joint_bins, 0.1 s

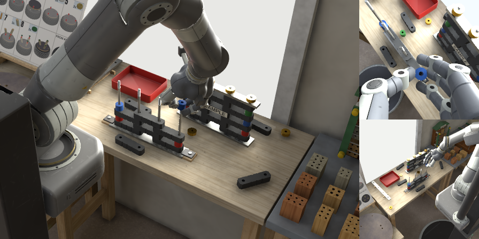R joints 80 31 59 130 -2 32 -4, 493 -79 1035, 29 40 -87, 81 -59 0, 18, tips 0 -18 175, 30 4 176, 0 23 179, -30 5 176. Torso joints 847. Base. Camera -554 -716 1975, 66 40 -63, 56 -83 6

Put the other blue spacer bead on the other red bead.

128 128 128 128 128 128 128 5 128 128 128 128 128 128 128 128 128 128 128 128 128 128 128 128
